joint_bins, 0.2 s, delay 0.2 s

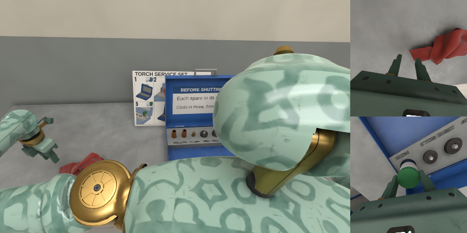R joints 92 22 -89 72 -129 105 -161, 584 -130 100, 1 -1 -100, 2 100 -1, 54. L joints 112 110 -111 96 114 -97 6, 275 633 84, 1 0 -100, -20 -98 0, 36. Torso joints 288. Base. Camera -31 118 688, 73 5 -69, 12 -99 5

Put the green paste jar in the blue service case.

127 129 128 131 127 128 130 115 128 128 128 128 128 128 128 84 128 128 128 128
